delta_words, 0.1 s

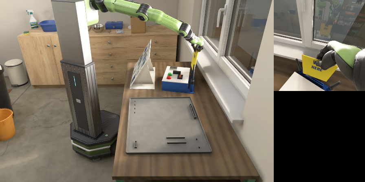R 414 536 1526, 6 91 42, 99 -1 -11, 0, tips 14 40 123, 23 53 125, 6 53 125, -10 43 56. Base. Camera 825, -1 49 87, 100 2 0

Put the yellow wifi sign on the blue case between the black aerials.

R right 2 down 32 away 3 tipnear 1 cw 5 tipright 2t505542474i496478488m498477485r500500500 B500500500
